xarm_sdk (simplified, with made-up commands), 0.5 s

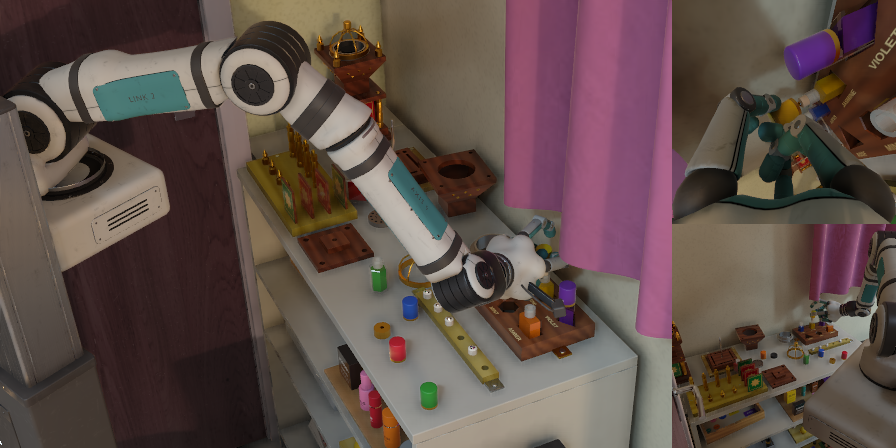R 568 -508 110, 92 10 -39, -22 94 -28, 22, tips 0 -19 146, -21 7 87, -10 -14 112, -13 17 147, -39 -13 146. Base. Camera -594 -1286 1115, 57 61 -55, 69 -72 -8
arm.set_servo_cartesian([568.3, -508.5, 110.1, -144.2, 61.4, -134.5])
arm.set_gripper_position(120)
arm.move_thumb(0.0, -19.1, 146.0)
arm.move_index(-21.5, 7.3, 87.3)
arm.move_middle(-9.5, -14.0, 111.5)
arm.move_ring(-12.9, 17.2, 146.6)
arm.move_little(-38.7, -13.0, 146.5)
base.move(0.0, 0.0, 0.0)

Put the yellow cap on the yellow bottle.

arm.set_servo_cartesian([569.2, -507.7, 109.9, -145.0, 60.0, -135.3])
arm.set_gripper_position(113)
arm.move_thumb(0.0, -16.7, 144.7)
arm.move_index(-20.1, 6.6, 93.4)
arm.move_middle(-11.5, -16.4, 104.8)
arm.move_ring(-11.6, 14.9, 146.1)
arm.move_little(-38.6, -13.0, 146.4)
